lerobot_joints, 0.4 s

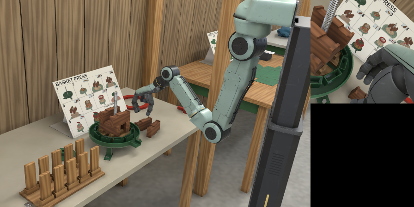R joints 22 4 124 7 -91 -8, 539 -135 157, 1 1 -100, 98 -20 1, 43, tips 19 25 149, 31 87 150, 8 87 150, -13 48 80. Torso joints 674. Base. Camera -31 1373 930, 29 -86 -41, -93 -35 8
{"j1.pos": 21.6, "j2.pos": 3.9, "j3.pos": 124.2, "j4.pos": 6.6, "j5.pos": -91.3, "j6.pos": -7.8, "grip.pos": 37, "thumb_x.pos": 19.3, "thumb_y.pos": 25.3, "thumb_z.pos": 148.7, "index_x.pos": 30.8, "index_y.pos": 87.0, "index_z.pos": 150.2, "middle_x.pos": 8.3, "middle_y.pos": 86.7, "middle_z.pos": 149.9, "ring_x.pos": -13.4, "ring_y.pos": 48.1, "ring_z.pos": 79.6, "t1.pos": 673.6, "forward.pos": 0.0, "left.pos": 0.0, "turn_left.pos": 0.0}

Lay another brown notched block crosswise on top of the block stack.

{"j1.pos": 15.2, "j2.pos": -5.1, "j3.pos": 122.1, "j4.pos": -11.8, "j5.pos": -75.9, "j6.pos": -18.5, "grip.pos": 37, "thumb_x.pos": 19.3, "thumb_y.pos": 24.7, "thumb_z.pos": 148.8, "index_x.pos": 30.8, "index_y.pos": 86.7, "index_z.pos": 150.1, "middle_x.pos": 8.3, "middle_y.pos": 86.8, "middle_z.pos": 149.9, "ring_x.pos": -13.4, "ring_y.pos": 48.2, "ring_z.pos": 79.2, "t1.pos": 673.7, "forward.pos": -0.1, "left.pos": 0.0, "turn_left.pos": 0.0}
